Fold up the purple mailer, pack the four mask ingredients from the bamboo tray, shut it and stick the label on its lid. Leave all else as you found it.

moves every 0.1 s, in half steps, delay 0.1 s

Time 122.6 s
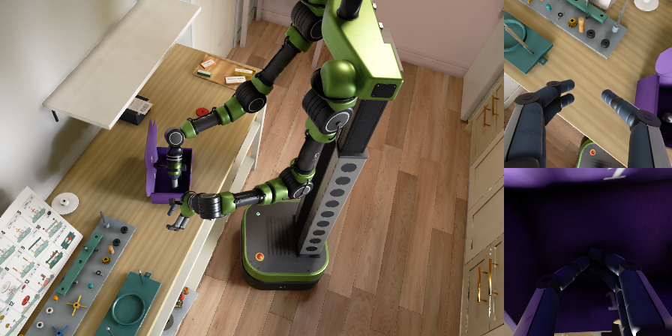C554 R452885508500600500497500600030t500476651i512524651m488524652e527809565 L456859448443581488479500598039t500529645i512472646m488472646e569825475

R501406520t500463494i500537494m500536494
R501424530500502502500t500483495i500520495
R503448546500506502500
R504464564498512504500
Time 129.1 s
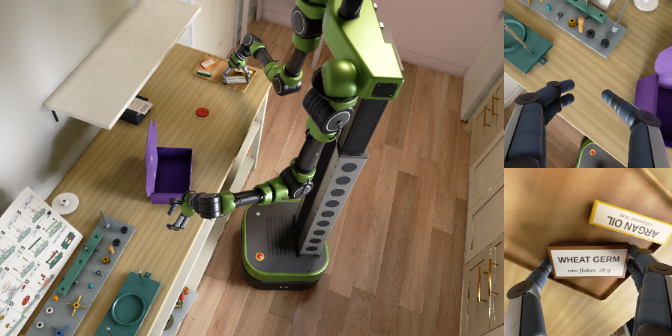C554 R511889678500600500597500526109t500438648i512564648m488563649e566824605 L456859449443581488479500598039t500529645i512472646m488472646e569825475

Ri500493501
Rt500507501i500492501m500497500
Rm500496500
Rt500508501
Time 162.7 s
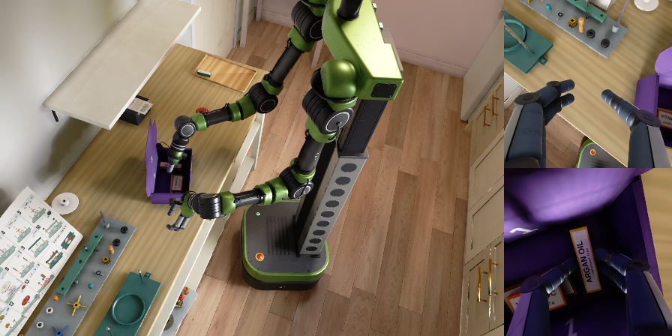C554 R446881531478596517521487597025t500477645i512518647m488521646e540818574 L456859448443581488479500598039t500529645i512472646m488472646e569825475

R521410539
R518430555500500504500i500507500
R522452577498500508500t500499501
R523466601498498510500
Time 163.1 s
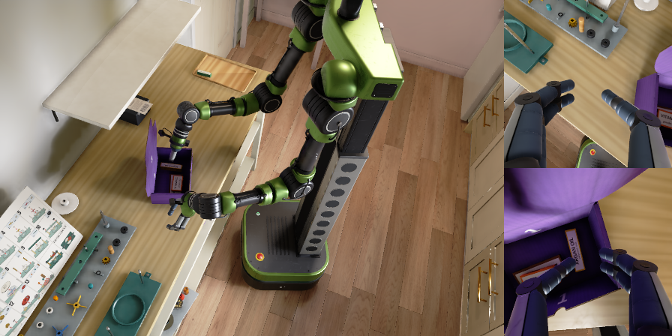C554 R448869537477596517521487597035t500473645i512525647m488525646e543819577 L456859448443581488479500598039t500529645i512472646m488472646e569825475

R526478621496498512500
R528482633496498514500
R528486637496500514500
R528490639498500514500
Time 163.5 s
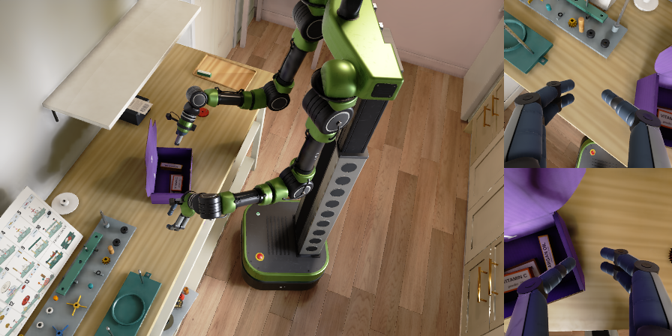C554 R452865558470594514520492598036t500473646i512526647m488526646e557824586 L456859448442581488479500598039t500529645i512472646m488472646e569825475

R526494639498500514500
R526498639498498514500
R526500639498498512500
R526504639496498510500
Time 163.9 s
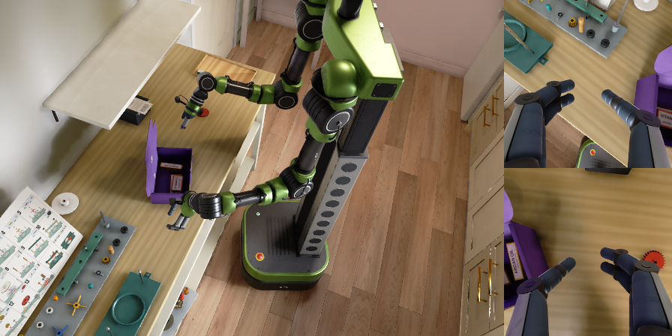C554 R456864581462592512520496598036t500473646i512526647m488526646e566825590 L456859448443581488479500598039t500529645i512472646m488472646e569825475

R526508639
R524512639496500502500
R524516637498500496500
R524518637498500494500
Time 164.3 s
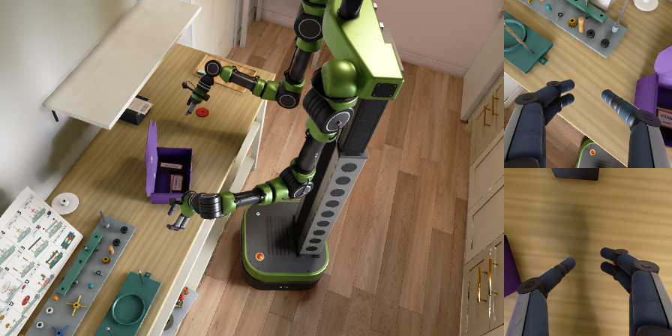C554 R460866603461591509519499598036t500473646i512526647m488526646e568825591 L456859448442581488479500598039t500529645i512472646m488472646e569825475

R524520637498498492500
R524520637498498492500
R524520637498498492500
R524518637498500492500
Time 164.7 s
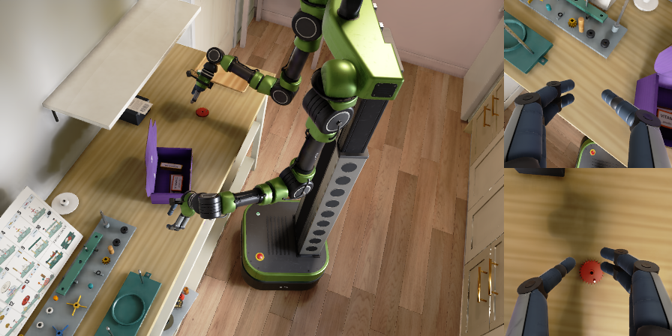C554 R463869622464593507518499598036t500473646i512526647m488526646e564825595 L456859448443581488479500598039t500529645i512472646m488472646e569825475

R524518637498500490500
R524518637498500486500
R524518637496498484500
R524516637497498482500
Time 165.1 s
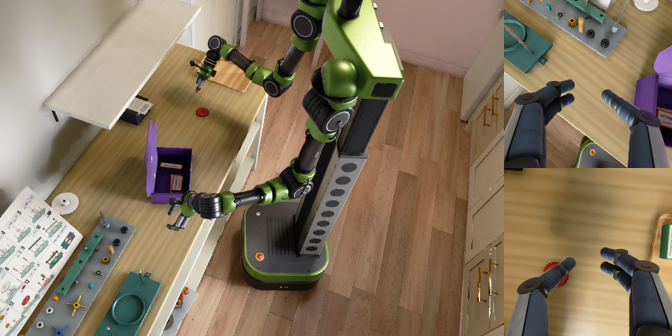C554 R467872644469595506518500598036t500473646i512526647m488526646e556822603 L456859449442581488479500598039t500529645i512472646m488472646e569825475

R522514637497498482500
R522514635499500482500
R522514635498500484500
R524514633498500484500
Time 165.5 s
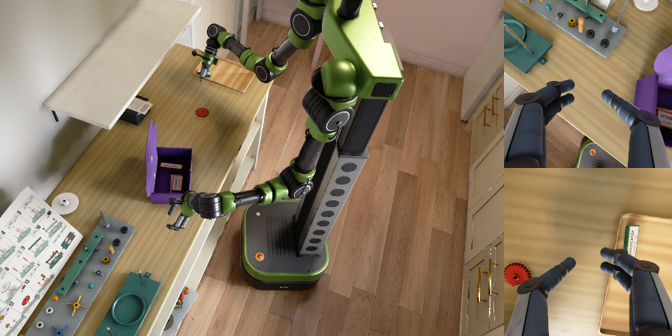C554 R470876669480598503517500599036t500473646i512526647m488526646e544814622 L456859449443581488479500598039t500529645i512472646m488472646e569825475

R521518613498500486500
R516524578
R511524542500500494500
R506516516
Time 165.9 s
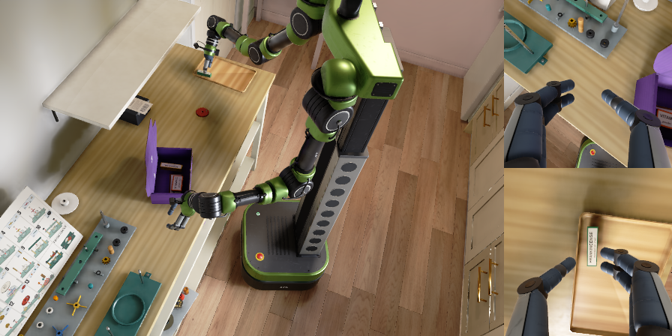C554 R473880685486599502517501599036t500473646i512526647m488526646e537804636 L456859449443581488479500598039t500529645i512472646m488472646e569825475

R504506504
hold
hold
hold
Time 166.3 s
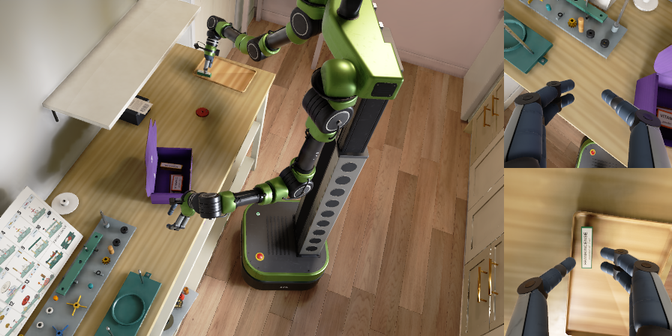C554 R473881686486599502517500599036t500473646i512526647m488526646e536803637 L456859449443581488479500598039t500529645i512472646m488472646e569825475

R498512498t500504500i500496500m500497501
R494524498500502500500t500503499i500497499m500499500
R494538498t500507498i500495499m500496499
R498542498t500502500i500499500m500499500
R500530498t500504499i500497499m500496499
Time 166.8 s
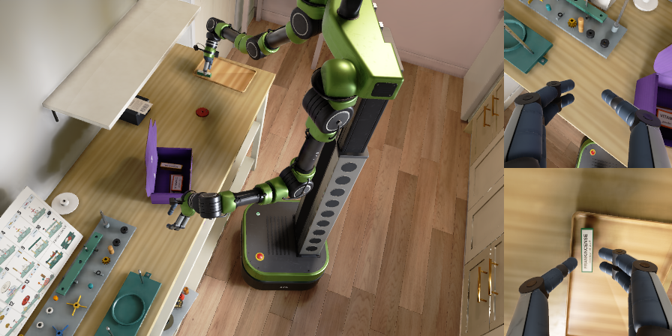C554 R472885686487599502517500598028t500478645i512523646m488523646e534801639 L456859449443581488479500598039t500529645i512472646m488472646e569825475

Rt500499501i500500501m500499501
R502502498
Rt500498501
hold
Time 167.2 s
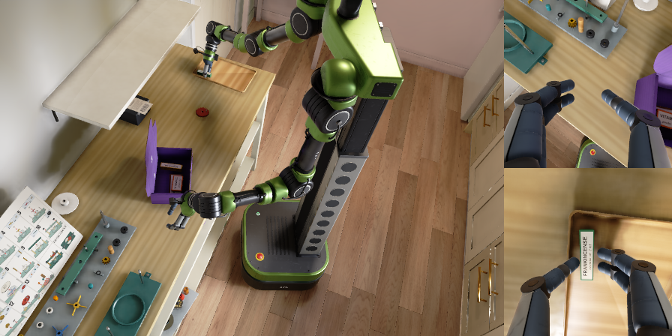C554 R472888686486599502518500598027t500479645i512522647m488522647e533800640 L456859449443581488479500598039t500529645i512472646m488472646e569825475

Rt500498501
hold
Rt500503501i500495500m500495500
Rt500505500i500494500m500494500
Rt500506500i500494500
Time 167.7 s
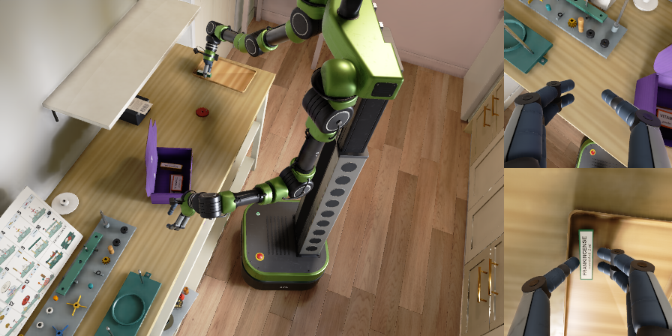C554 R472888686486599502518500598024t500479646i512521647m488520647e534800640 L456859449443581488479500598039t500529645i512472646m488472646e569825475

Rt500507500i500494500m500494500
Rt500506500i500494500m500494500
Rt500502499i500498499m500498499
Rt500506497i500495498m500496498
Rt500510495i500492496m500493496
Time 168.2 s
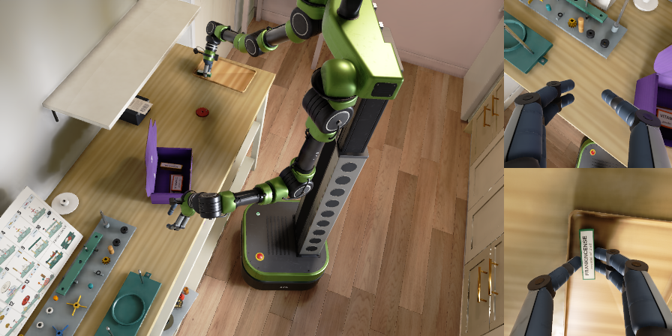C554 R472888686486599502518500598016t500483647i512517648m488516648e534800640 L456859449443581488479500598039t500529645i512472646m488472646e569825475

Rt500512494i500490496m500491496
Rt500511496
Rt500511496m500491497
hold
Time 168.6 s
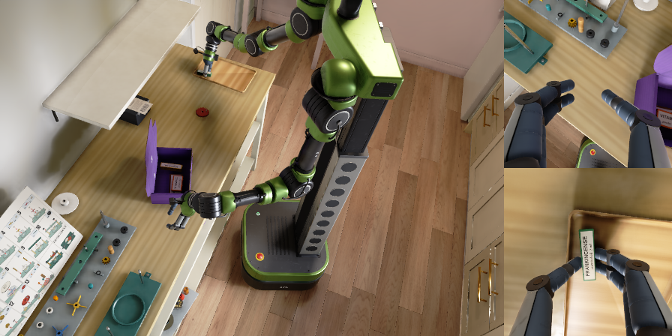C554 R472888686486599502518500598014t500485645i512516647m488516646e533800640 L456859449443581488479500598039t500529645i512472646m488472646e569825475

hold
R502492498
R502482498
R500456496
R500432490
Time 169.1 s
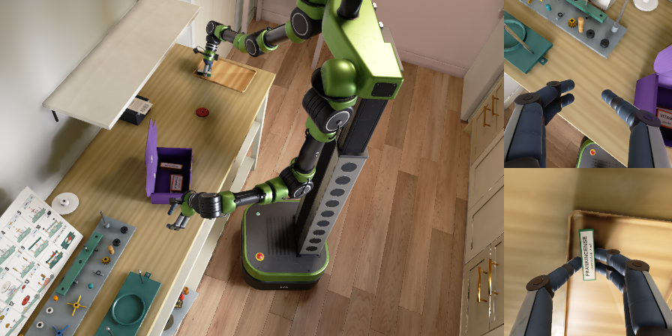C554 R472888686486599502518500598014t500485645i512516647m488515646e534800639 L456859449443581488479500598039t500529645i512472646m488472646e569825475

R499430474500500502500
R497444452502498504500
R492464418500496508500
R485474386500494512500
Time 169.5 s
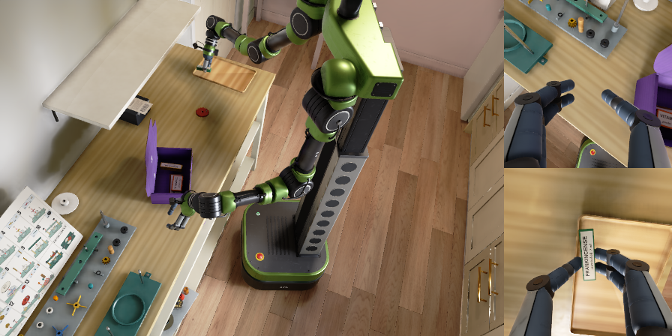C554 R472878683485599502517500598014t500485645i512516647m488515646e537806633 L456859449443581488479500598039t500529645i512472646m488472646e569825475

R482480365500492514500
R480482355500492516500
R482482353500492516500
R482482353500492516500
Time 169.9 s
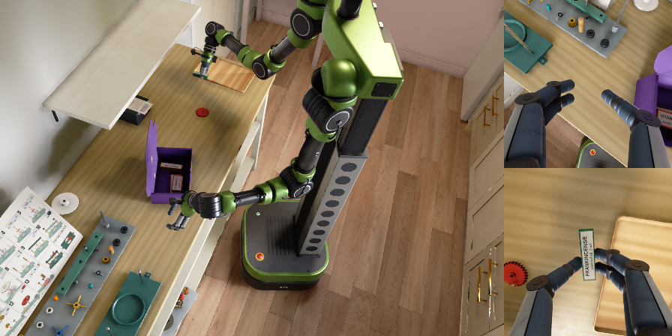C554 R469874663479598502514501599014t500485645i512516647m488515646e544816619 L456859449443581488479500598039t500529645i512472646m488472646e569825475

R482480355500490516500
R480480355500490514500
R480478355500490512500
R480478355500492508500
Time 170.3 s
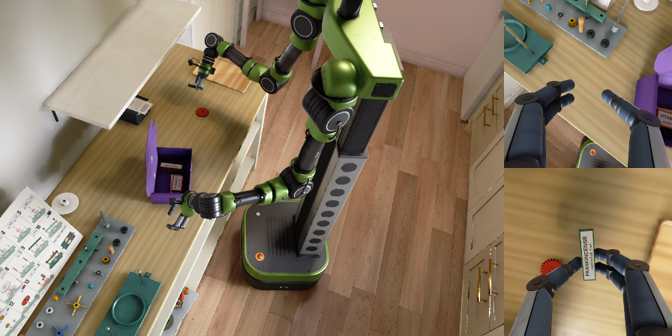C554 R465871640470596501509501600014t500485645i512516647m488515646e553821605 L456859449443581488479500598039t500529645i512472646m488472646e569825475

R480478355500492508500
R480476357500492506500
R480476357500492508500
R482476357500492506500
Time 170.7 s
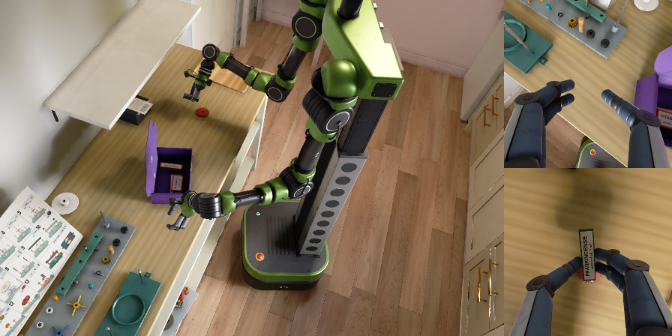C554 R461868616466594501504501600014t500485645i512516647m488515646e559824597 L456859449443581488479500598039t500529645i512472646m488472646e569825475

R482480357500492504500
R480484357500492502500
R478490355500492498500
R478494355500492492500
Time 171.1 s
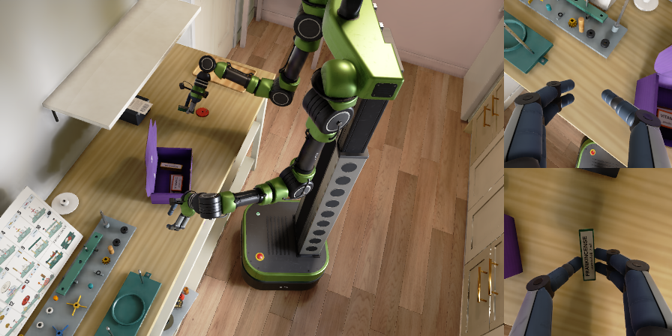C554 R458865593464593500500500600014t500485645i512516647m488515646e561824592 L456859448443581488479500598039t500529645i512472646m488472646e569825475

R480496355500492490500
R482498355500492488500
R490502354500492488500
R494504354500494488500
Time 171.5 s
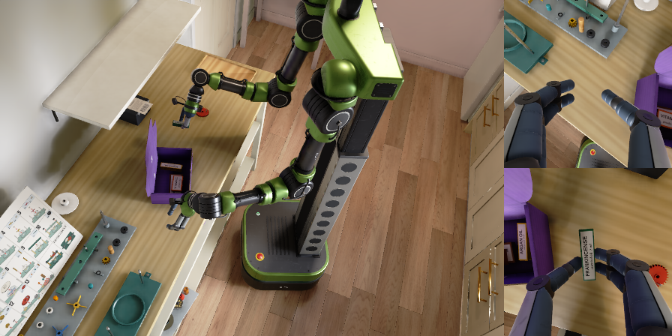C554 R454864570469595499496499600014t500485645i512516647m488515646e556824589 L456859448443581488479500598039t500529645i512472646m488472646e569825475

R500506354500494488500
R502506354500494488500
R504506354498492488500
R504506354498492488500
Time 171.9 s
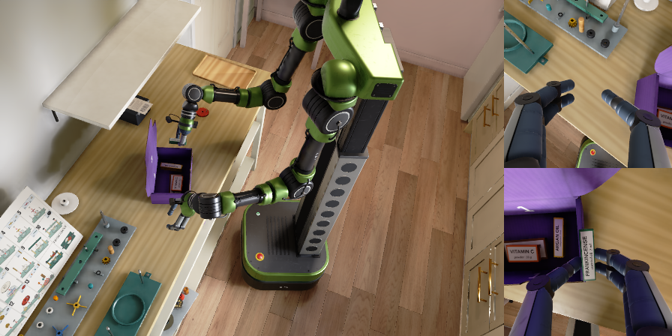C554 R454865546476597499492499600014t500485645i512516647m488515646e549822584 L456859448443581488479500598039t500529645i512472646m488472646e569825475

R504506356498492488500
R504508362500494488500
R503516384500494490500
R505526410
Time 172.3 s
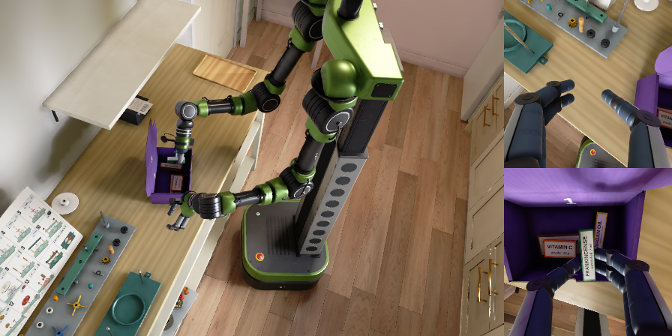C554 R454867520484599499488499599014t500485645i512516647m488515646e538817573 L456859448443581488479500598039t500529645i512472646m488472646e569825475

R504552442
R503574464
R502576484
R502560494
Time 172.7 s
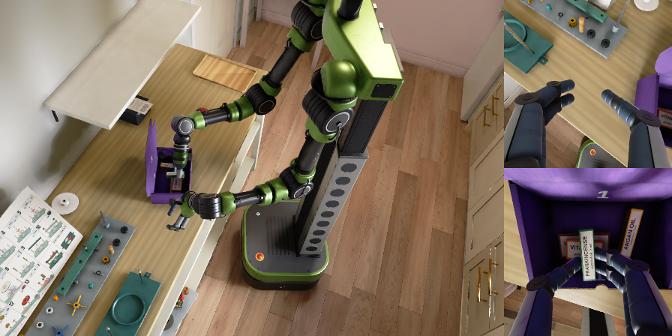C554 R454876509486599499486499599014t500485645i512516647m488515646e535814568 L456859448443581488479500598039t500529645i512472646m488472646e569825475

R502536500
hold
hold
hold
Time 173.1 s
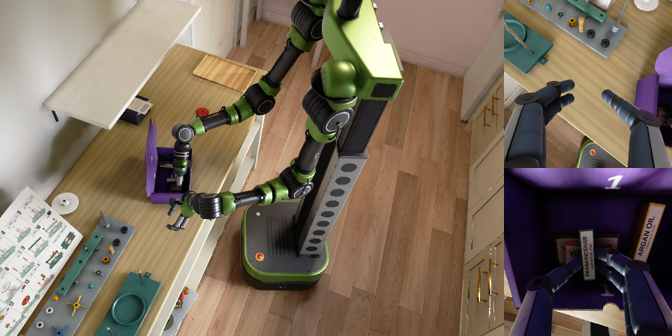C554 R454882509486599498486500599014t500485645i512516647m488515646e535814568 L456859448443581488479500598039t500529645i512472646m488472646e569825475

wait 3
R504498504
hold
hold
R502498502
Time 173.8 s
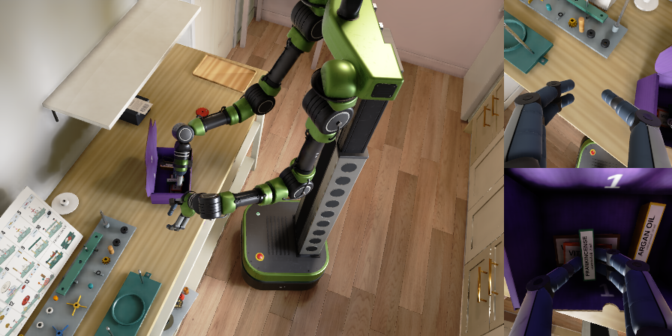C554 R454882509486599498486500599014t500485645i512516647m488515646e535814568 L456859448443581488479500598039t500529645i512472646m488472646e569825475

hold
Rt500510497i500489496
hold
R502500502t500505498i500495498m500495498 L498496506496508502500t500499500m500501500
R502502502t500500499i500501500m500501500 L490490512492520504500t500495499i500503500m500503500
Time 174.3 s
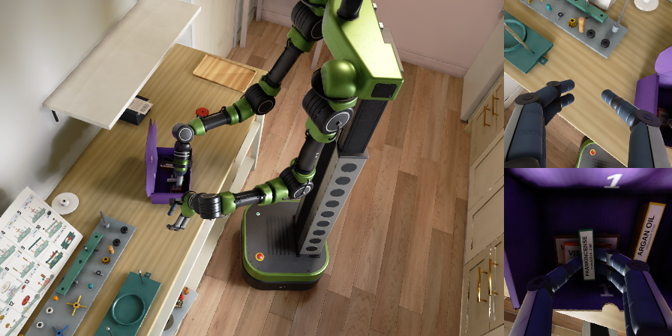C554 R454882509486599498486500599014t500484645i512516647m488515646e535814568 L456859448443581488479500598039t500529645i512472646m488472646e569825475

R502504502t500499500i500502500m500502500 L483486518488532508500t500499500i500500501m500501500
Rt500498500i500503500m500503500 L479482521488540508500t500495499i500504500m500503500
R502500502t500497500i500504500m500504500 L477482523486542508500t500499500i500502500
R502494502t500492500i500506500m500508501 L475480523486542508500t500497500
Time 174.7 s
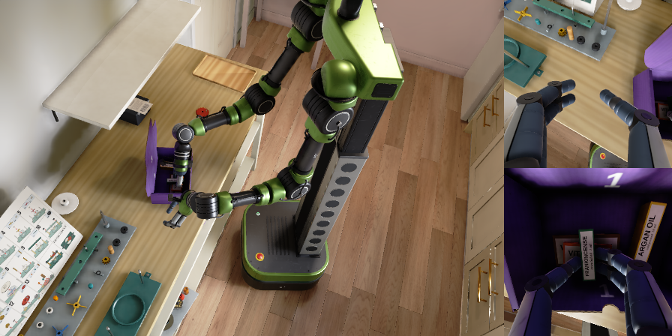C554 R454883509486599498486500599018t500482645i512518647m488517646e535814568 L453857451438578493496506600034t500525645i512474647m488475646e566824474

R504470502500500504500m500509501 L477482523486542508500t500501501m500499500
R510428502498502514500t500495500m500508501 L477480523486542508500t500497499i500503499m500503499
R512406508497504520500m500502500 L477480523486544508500t500501500i500501500m500500501
R513408518497506524500 L477480523486544508500
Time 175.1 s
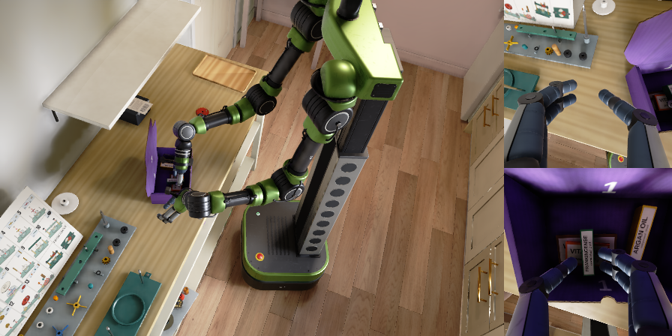C554 R455877509482598498487500599032t500475645i512524647m488525647e537815569 L449854454434575502519514597030t500524645i512476646m488476646e561824472

R509432544499506522500 L477482523486544508500m500499501
R504458572499506524500m500499500 L477482523486542508500
R499474602497506526500 L475482523486542508500
R496484626497506530500 L475482523486542508500
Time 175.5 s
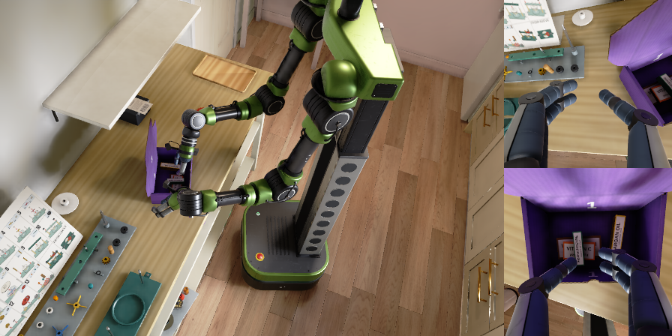C554 R455866516469595498490499599032t500475645i512524647m488525647e546820574 L445852458433573513541523588032t500525645i512476646m488476647e554822469

R496488642497506532500 L475480523486542510500
R498490648497508532500 L475482521486542510500
R496488640499506532500 L463484523488536508500
R492486626499504530500 L443488526492524504500
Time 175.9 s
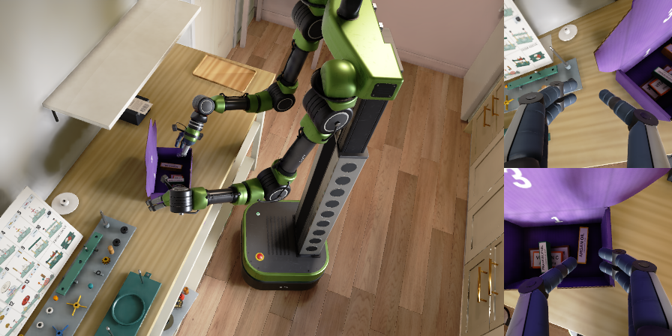C554 R454864538453588497494500600032t500475645i512524647m488524647e559824584 L440849462433571523559532574032t500525645i512476646m488476647e547820467

R485482602503494526500 L439492524496512502500
R480480575507480520500 L457496519
R474478553513466518500
R473474537516458514500
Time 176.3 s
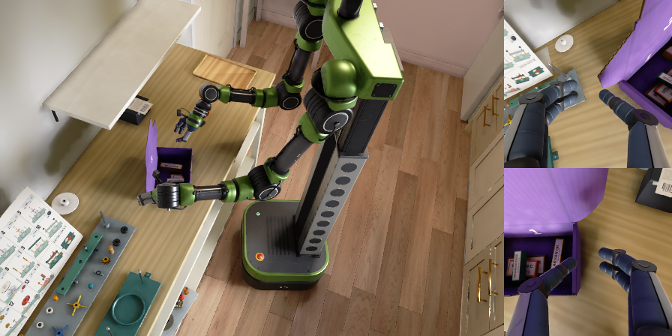C554 R451861554442581496489497599032t500475645i512524647m488524647e567825588 L432848465434571526564534568032t500525645i512476646m488476647e538816466

R469472531516454514500
R467470531518454515500
R467470531518454515500 L502498500
R465470531518454515500
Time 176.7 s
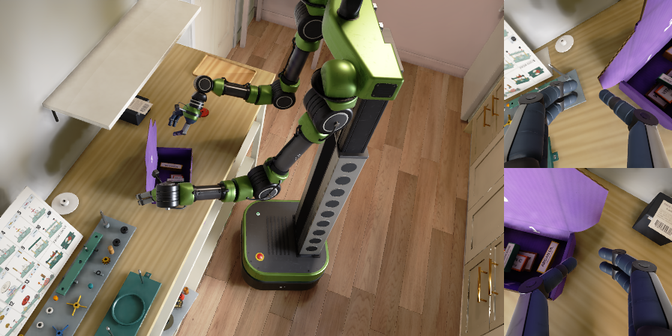C554 R446857559437576487465486593032t500475645i512524647m488524647e561824588 L432848466434571526564535568032t500525645i512476646m488476647e538816466

R465468529516454512500
R465470531516454512500
R465470529516454512500
R465472527518454515500
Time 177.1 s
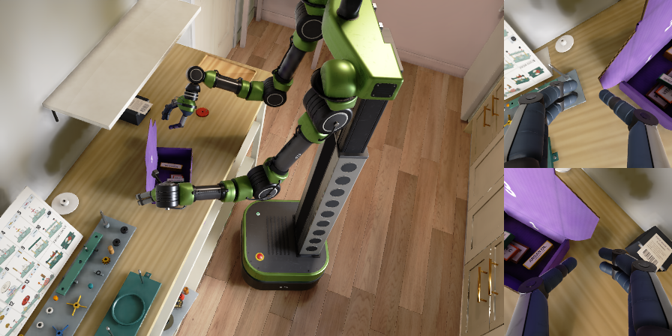C554 R440852564436573478444475579032t500475645i512524647m488524647e552823589 L431848465434571526564534568032t500525645i512476646m488476647e538816466

R456476515514462512500
R440482500510476508500
R440488490
R458492491
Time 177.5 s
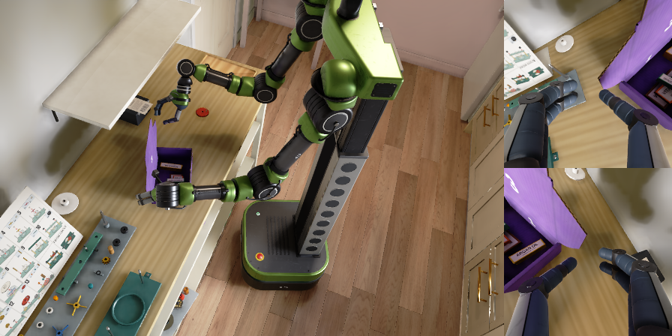C554 R432848566436571470432466564032t500475645i512524647m488524647e542820591 L431848466434571526564535568032t500525645i512476646m488476647e538816466

hold
R496498500500500500500
R502498500
hold
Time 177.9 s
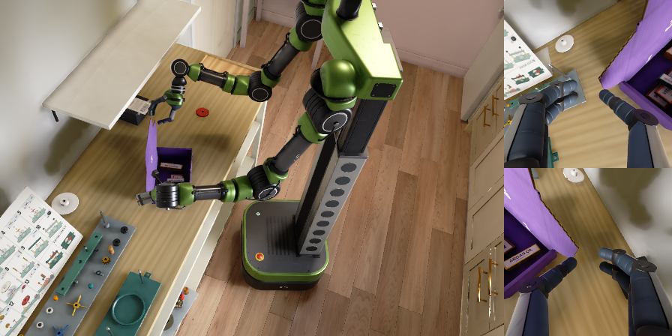C554 R428848565436571470431465564032t500475645i512524647m488524647e537818591 L431848465434571526564534568032t500525645i512476646m488476647e538816466

hold
hold
R502500500
R502500500
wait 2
R503498476t500504500i500495500m500495500 L499498526t500497500i500504500m500505499
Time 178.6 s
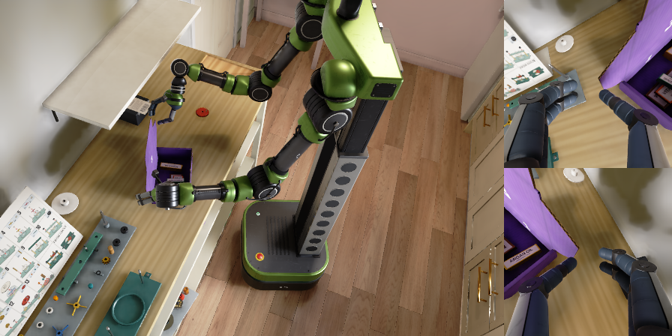C554 R428848565436571470431465564032t500475645i512524647m488524647e536817591 L431848465434571526564534568032t500525645i512476646m488476647e538816466

R501498452t500505500i500494500 L497500550500500498500t500496500i500505500m500506499
R500498432m500495500 L494500572
R500498430t500505500i500494500m500494500 L494500574t500496500i500505500m500505500
R501498450t500505500i500494500m500495500 L496498556t500496500i500505500m500504500
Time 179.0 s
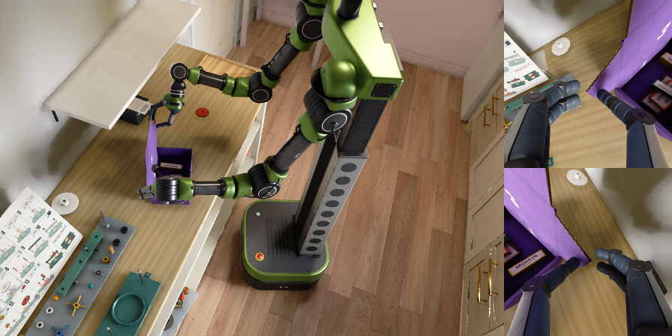C554 R427848556436571470431465564021t500480645i512518647m488519647e536817588 L430848474435571526565534568022t500521645i512481646m488481646e538816469

R503498472t500505500i500494500m500494500 L499498532m500504500
Rt500505500i500494500m500494500 L502496512500500500500t500496500i500505500m500504500
Rt500499500i500494500m500499500 L502498504t500496500i500505500m500504500
Ri500494499 Li500505500m500504500
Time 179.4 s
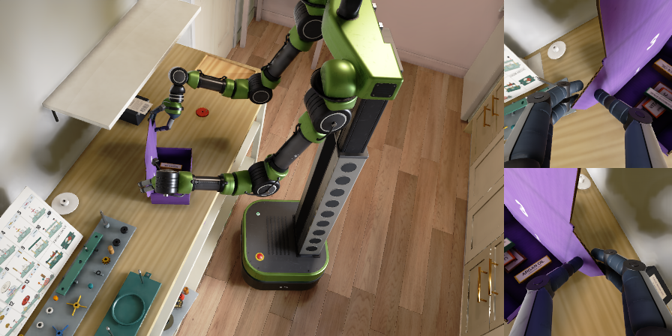C554 R427848553436571470431465564012t500484646i512512647m488515647e536817587 L430848478435572526565534568015t500517645i512486646m488485646e538816470

Ri500494500 Lt500501500i500505500m500499500
Rt500506498i500496498m500493498 Li500505500m500499500
Rt500519492i500488494m500484494 Li500505500
Rt500528485i500482489m500477489 Li500505500
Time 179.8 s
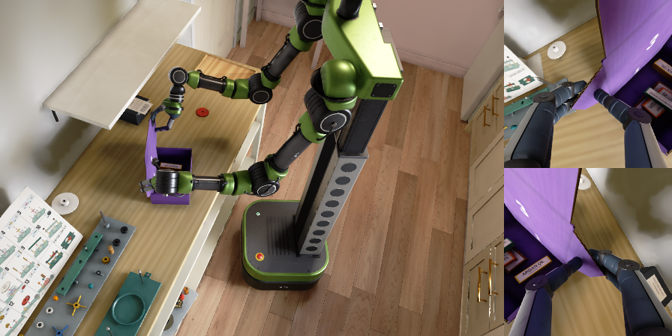C554 R427848552437571470431465564005t500487644i512505645m488513647e536817587 L430848478435572526565534568012t500518645i512492647m488485647e538816470

Ri500482490m500477489 L504498500500498500500t500495498i500504498m500506498
R506498500496508494500t500524486i500479488m500478489 L508498502504492494500t500482493i500512494m500515494
R512496500490514488500 L514498502510486488500t500473486i500519489m500523490
R518496499486520484500i500479488 L518496505515482482500t500476487i500517490m500521490
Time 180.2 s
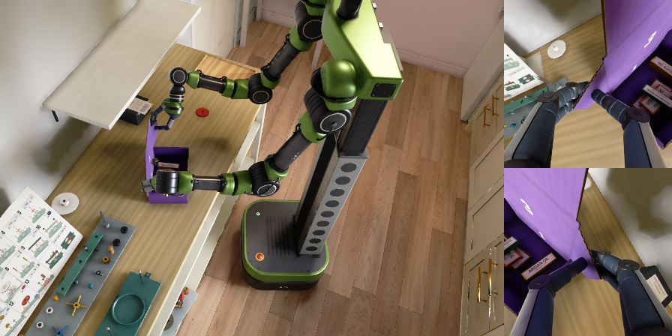C554 R428848552437572470431467565000t500491642i512504645m488509645e536817587 L430848479436572525564532570002t500512643i512497645m488489645e538816470

R520498497485522482500 L520496505517478482500i500518489
R522498495485524482500 L520496507517478482500t500478487i500518489m500520490
R520498495483524481500 L518496509519478483500t500477487i500519489m500521490
R520498493483524481500 L518496511518478485500
